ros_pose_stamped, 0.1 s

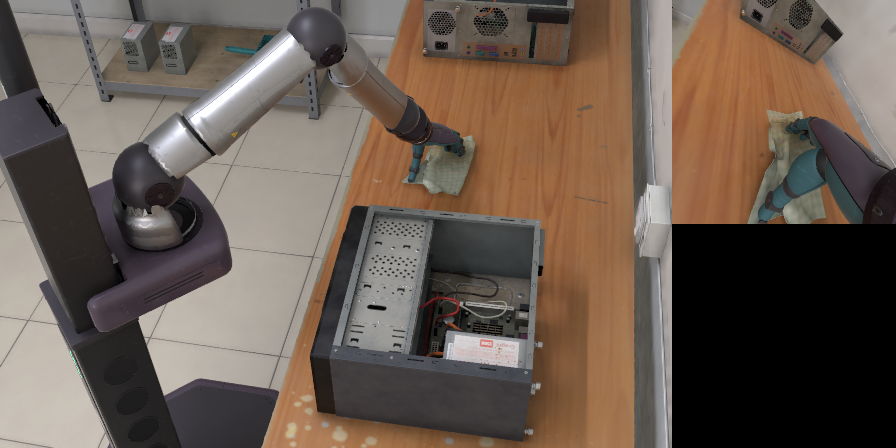R 688 76 10, 1 0 -100, 97 24 1, 96, tips 15 -18 120, 22 111 122, 4 118 121, -13 112 119, -27 103 103. Camera -205 -1105 1252, 35 63 -69, 84 -53 -7
pose: {position: {x: 0.6885, y: 0.0755, z: 0.0097}, orientation: {x: 0.618, y: 0.786, z: 0.002, w: 0.004}}
gripper: {position: 0.0960}
thumb: {thumb_x: 0.0150, thumb_y: -0.0184, thumb_z: 0.1200}
index: {index_x: 0.0215, index_y: 0.1109, index_z: 0.1215}
middle: {middle_x: 0.0044, middle_y: 0.1179, middle_z: 0.1212}
ring: {ring_x: -0.0130, ring_y: 0.1125, ring_z: 0.1190}
little: {little_x: -0.0267, little_y: 0.1033, little_z: 0.1026}

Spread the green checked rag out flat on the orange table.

pose: {position: {x: 0.6835, y: 0.0723, z: 0.0059}, orientation: {x: 0.615, y: 0.788, z: 0.002, w: 0.004}}
thumb: {thumb_x: 0.0150, thumb_y: -0.0274, thumb_z: 0.1140}
index: {index_x: 0.0215, index_y: 0.1159, index_z: 0.1186}
middle: {middle_x: 0.0035, middle_y: 0.1216, middle_z: 0.1176}
ring: {ring_x: -0.0130, ring_y: 0.1162, ring_z: 0.1158}
little: {little_x: -0.0288, little_y: 0.1137, little_z: 0.0950}
